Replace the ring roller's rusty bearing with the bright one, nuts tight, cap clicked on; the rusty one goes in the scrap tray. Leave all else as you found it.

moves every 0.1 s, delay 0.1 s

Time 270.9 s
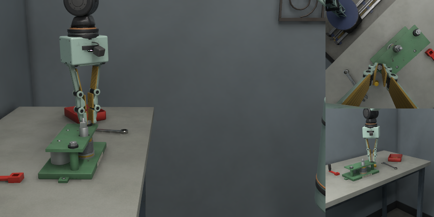C514 R445584551500600500420500439016e532421545

hold
hold
R500500500500512500500
R500500500500529500500
R500500500500538500500
R500500500500540500500
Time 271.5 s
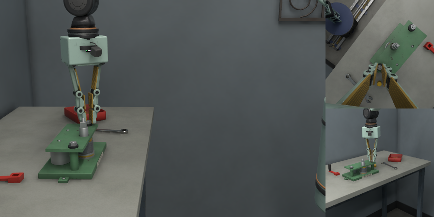C514 R445584551500600500407500464016e532421545

R500500500500540500500
R500500500500540500500
R500500500500540500500
R500500500500540500500
R500500500500541500500
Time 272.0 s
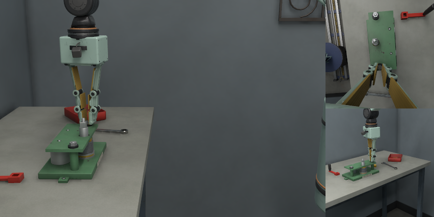C514 R445584551500600500408500538016e532421545

R500500500500541500500
R500500500500540500500
R500500500500540500500
R500500500500540500500
R500500500500540500500
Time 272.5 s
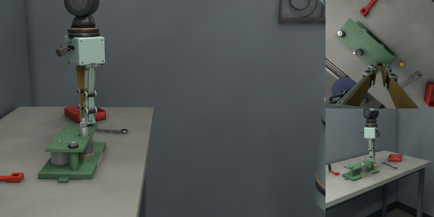C514 R445584551500600500460500592016e532420545

R500500500500540500500
R500500500500540500500
R500500500500540500500
R500500500500540500500
R500500501500540500500
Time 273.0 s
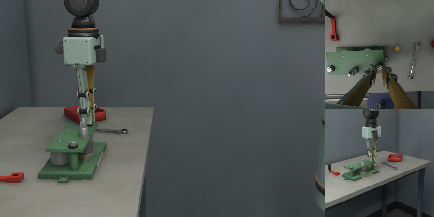C514 R445584551500600500535500594016e532420545

R500500501500540500500
R500500500500540500500
R500500500500540500500
R500500500500540500500
R500500501500540500500
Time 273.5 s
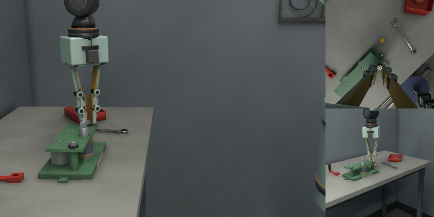C514 R445584551500600500593500537016e532421545

R500500501500541500500
R500500501500540500500
R500500500500540500500
R500500500501540500500
R500500501501540500500
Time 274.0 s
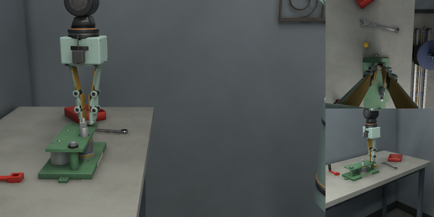C514 R445584551500600500593500462016e532421545

R500500501500540500500
R500500501499540500500
R500500500500540500500
R500500500501540500500
R500500500500537500500
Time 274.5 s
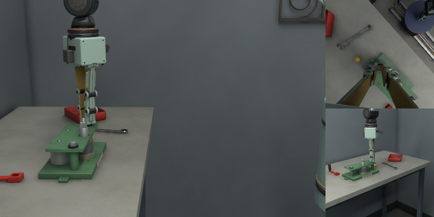C514 R445584551501600500549500413016e532421545

R500500501500523500504
R500500501500509500504
hold
hold
hold
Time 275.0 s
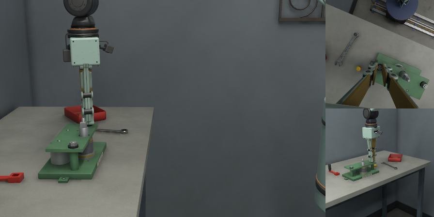C514 R445584551500600500523500403018e532421545

hold
R500500500500500500511
hold
R500500500
hold
